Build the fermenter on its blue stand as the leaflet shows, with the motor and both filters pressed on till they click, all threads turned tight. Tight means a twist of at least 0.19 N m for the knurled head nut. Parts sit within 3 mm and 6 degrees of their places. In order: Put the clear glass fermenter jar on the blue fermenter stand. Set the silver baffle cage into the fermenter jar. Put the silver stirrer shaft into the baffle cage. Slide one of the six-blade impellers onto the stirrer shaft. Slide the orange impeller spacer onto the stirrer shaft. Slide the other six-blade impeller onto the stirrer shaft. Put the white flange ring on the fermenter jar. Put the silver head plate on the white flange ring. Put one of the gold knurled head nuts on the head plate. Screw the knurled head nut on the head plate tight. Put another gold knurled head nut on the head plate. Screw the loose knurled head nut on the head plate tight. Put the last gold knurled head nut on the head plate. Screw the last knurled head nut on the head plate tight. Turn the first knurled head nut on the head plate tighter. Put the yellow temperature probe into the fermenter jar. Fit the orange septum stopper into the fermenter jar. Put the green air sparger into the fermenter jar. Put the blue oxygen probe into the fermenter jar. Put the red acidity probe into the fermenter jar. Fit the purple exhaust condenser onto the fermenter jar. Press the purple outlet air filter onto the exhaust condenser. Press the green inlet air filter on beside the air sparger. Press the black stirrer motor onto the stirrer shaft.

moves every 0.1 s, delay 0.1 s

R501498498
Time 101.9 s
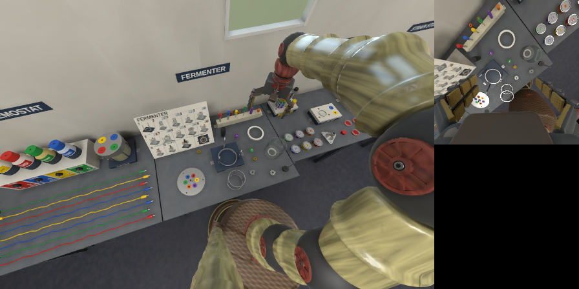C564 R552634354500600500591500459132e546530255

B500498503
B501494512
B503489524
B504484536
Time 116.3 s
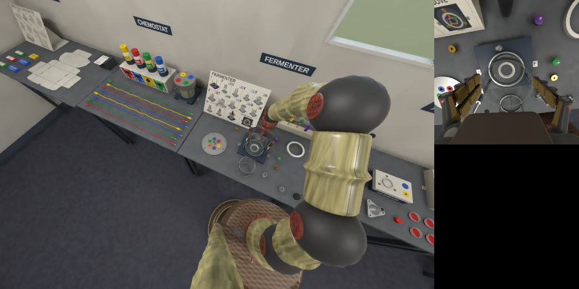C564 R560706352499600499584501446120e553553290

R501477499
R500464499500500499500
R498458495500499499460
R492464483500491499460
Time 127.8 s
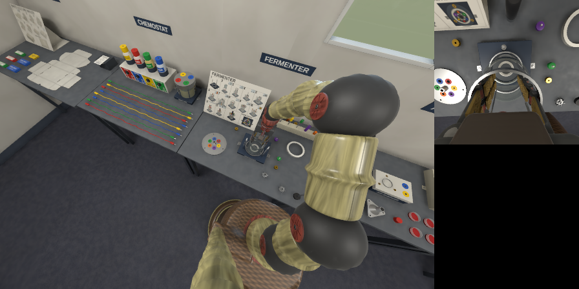C564 R560704352500600499589500455055e552551288

R501532498
R501526498
R501519498
R500513499
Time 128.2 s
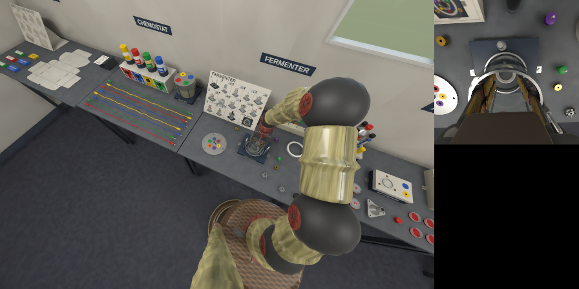C564 R560717352500600499589499455055e553559295

R500509498
R500504499
hold
hold
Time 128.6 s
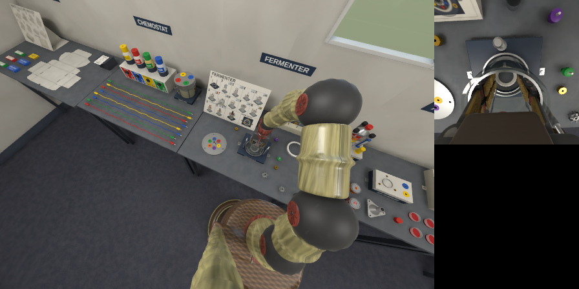C564 R560721352500600500589500455055e553562298

R501499498500499500490
R501499498500500500490
R500498498500500500490
R500498499
R500498499500500500490
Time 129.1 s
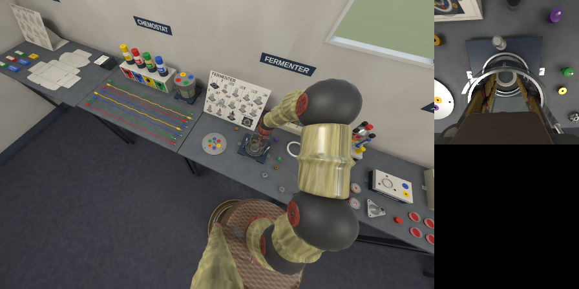C564 R560721352500600500590500456049e553562298

R501499499500500500490
hold
hold
R500498499
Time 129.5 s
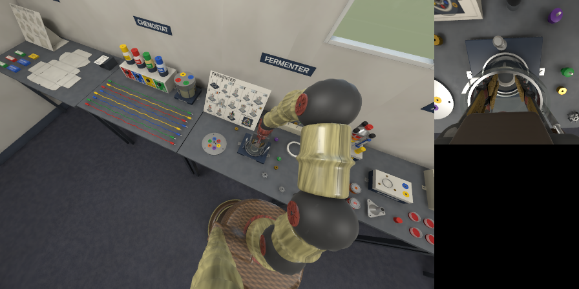C564 R560721352500600499590499456039e553562298

hold
R500496499
R501486499
R501473499
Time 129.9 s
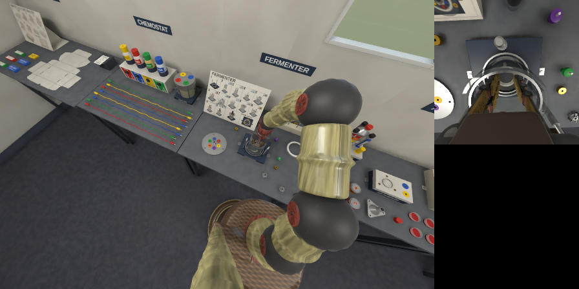C564 R560720352500600499590499456034e553562298

R501458499
R500449498
R501443499
R503445495500500501492
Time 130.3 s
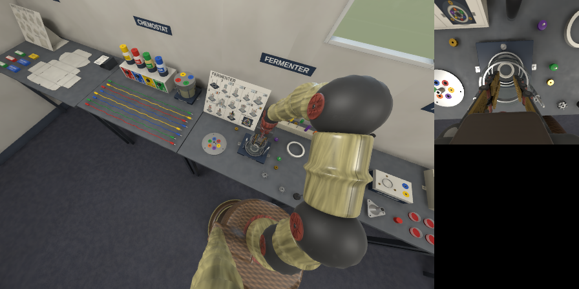C564 R560699352501600500590500456034e552549285

R512451485
R521461473
R528476463
R532490457
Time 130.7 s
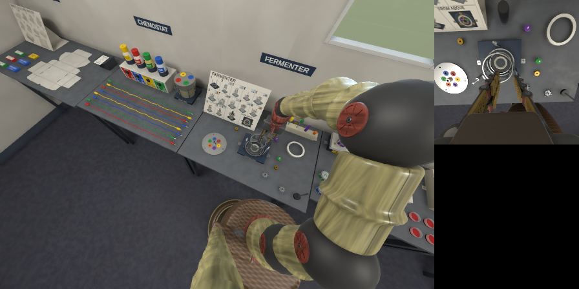C564 R566684344499600501590501456034e553541273

R534498454
R534501454
R534502455
R534503455
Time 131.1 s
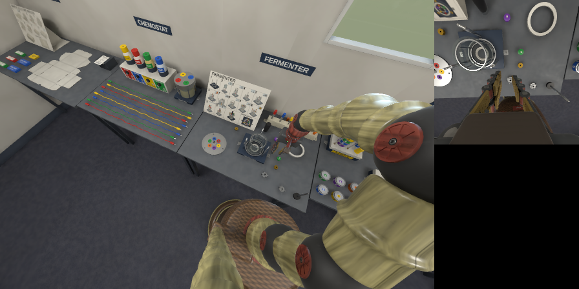C564 R580684326499600501590501456026e556537261

R534503454
R534504454
R534504454
R534504455
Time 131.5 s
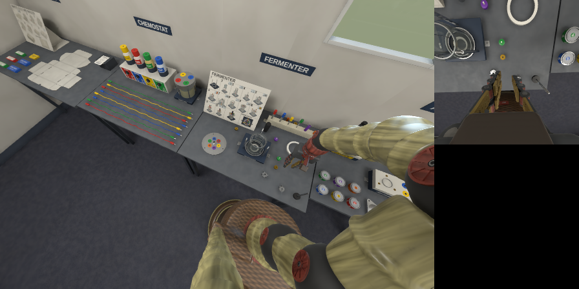C564 R593686307499600501590501456026e559535252

R534504455
R534505455
R532505456
R529503460
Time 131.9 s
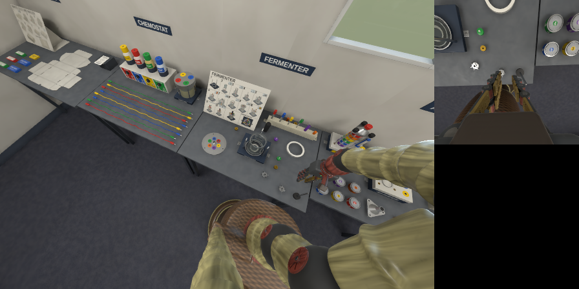C564 R609688286499600501590502456026e564535244

R522502470
R514501481
R507500491
hold
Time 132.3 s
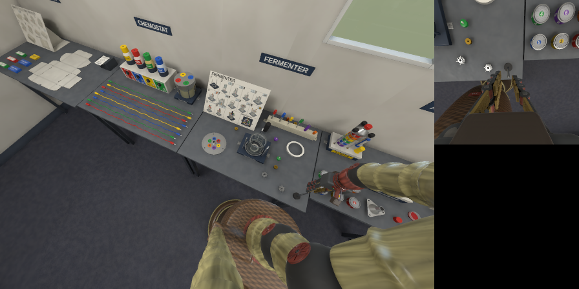C564 R615689277499600501590501456026e566535242

R500499499
hold
hold
hold
hold
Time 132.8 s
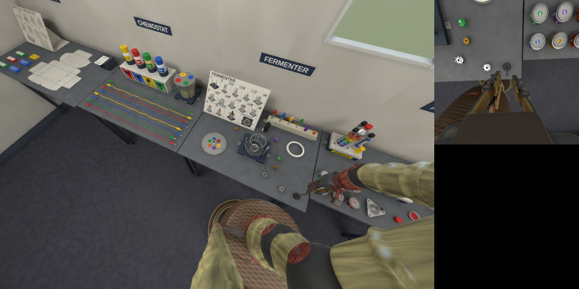C564 R616689277500600500590500456026e567535242

R499499500
hold
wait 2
R499508498
R499517497
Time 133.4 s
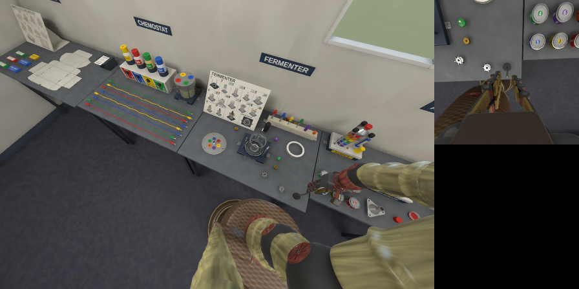C564 R616689277500600500590500456026e567535242

R499520498
R500517499
R499515499
R498514498
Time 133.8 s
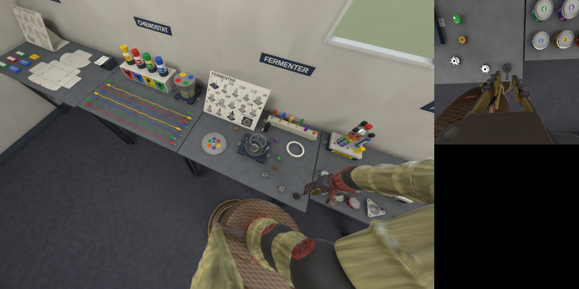C564 R616697277500600500590500456026e572538246

R499513499
R499512499
R499508499
hold
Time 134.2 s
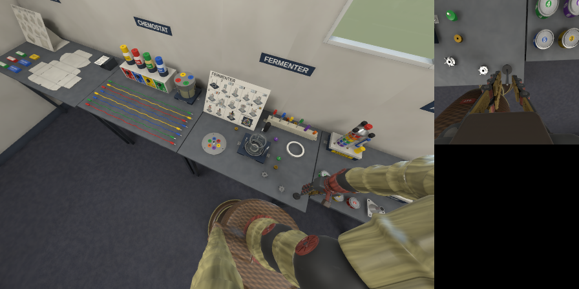C564 R615704277500600500590500456026e577542250

R500498499
R500498499500500500480
hold
hold
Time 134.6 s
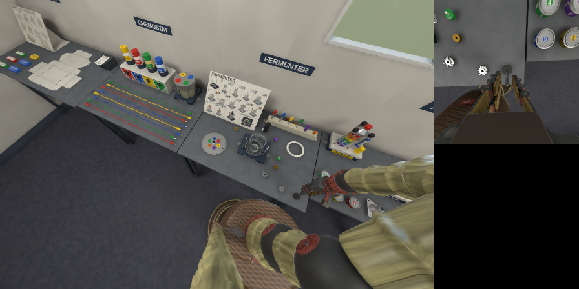C564 R615704277500600500590500456026e578542250

hold
hold
R499499499
hold
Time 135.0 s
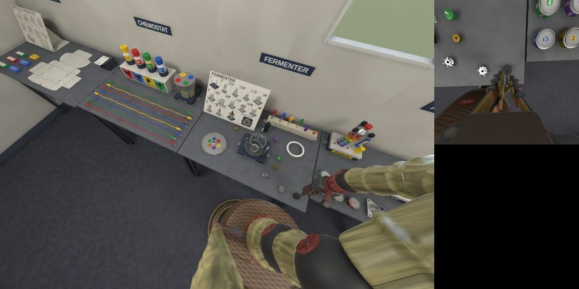C564 R615704277500600500590500456009e578542250

hold
hold
R499499499501500500497
hold
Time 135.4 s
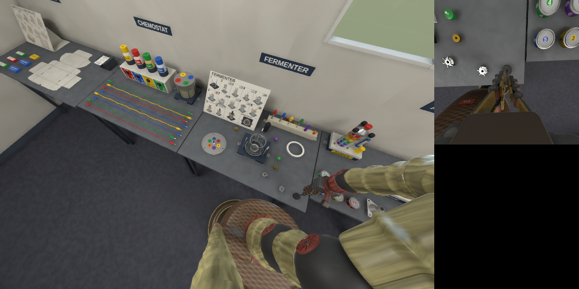C564 R615704277500600500590500456007e578542250

hold
hold
hold
hold
